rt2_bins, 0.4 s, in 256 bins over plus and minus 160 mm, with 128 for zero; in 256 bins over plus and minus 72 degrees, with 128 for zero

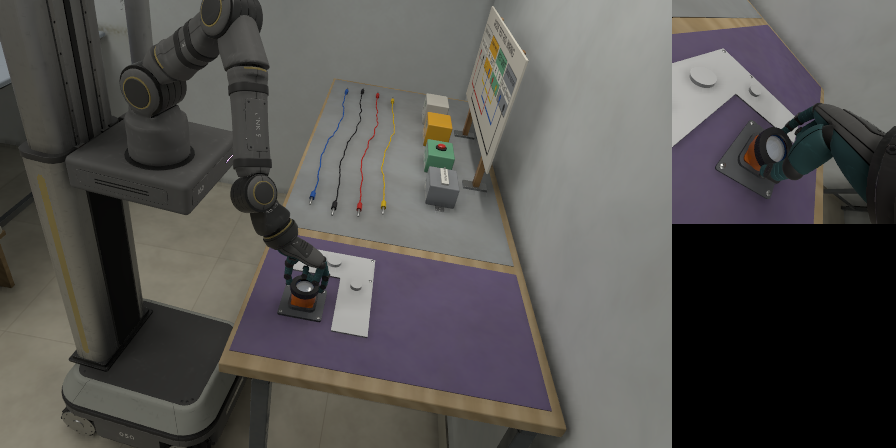R 469 -203 52, 1 0 -100, 100 -1 1, 35, tips 12 6 105, 14 69 106, 5 38 53. Base. Camera 604 -883 701, -11 80 -58, 97 23 13

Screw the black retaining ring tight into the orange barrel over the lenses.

0 126 128 128 128 129 81 193 128 128 128 128 128 128 128 128 128 128 128 128
